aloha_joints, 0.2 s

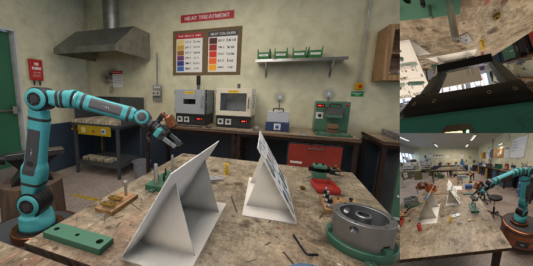R joints 1 4 100 -17 22 20, 876 -44 186, 81 -13 -58, 15 99 0, 100. Base. Camera 996 -1228 445, 0 99 -17, 100 0 2
[0.024, 0.075, 1.744, -0.294, 0.382, 0.349, 0.91, 0.000, 0.000, 0.000]

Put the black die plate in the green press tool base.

[0.078, 0.029, 1.795, -0.457, 0.398, 0.546, 0.82, 0.000, 0.000, 0.000]
